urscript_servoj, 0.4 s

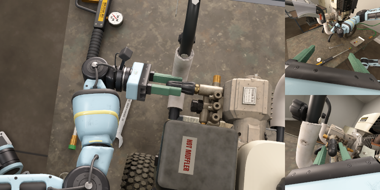R joints 101 37 -89 93 -18 -103 -115, 675 -333 292, 71 -71 1, -56 -55 62, 40. L joints 85 40 -13 120 -85 86 -27, 500 159 479, 27 -82 -50, -96 -17 -24, 110. Torso joints 253. Camera 438 -536 1134, 17 26 -95, 81 -59 -2
servoj([1.7696, 0.6375, -1.5569, 1.6222, -0.3220, -1.8029, -2.0086]) # right
rq_move(162) # right
servoj([1.4871, 0.6905, -0.2267, 2.0885, -1.4847, 1.4950, -0.4784]) # left
rq_move(0) # left
set_torso([0.253])

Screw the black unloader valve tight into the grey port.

servoj([1.9262, 0.6277, -1.7882, 1.6238, -0.1693, -1.8299, -2.7239]) # right
rq_move(254) # right
servoj([1.4811, 0.6908, -0.2265, 2.0890, -1.4862, 1.4930, -0.4817]) # left
set_torso([0.254])
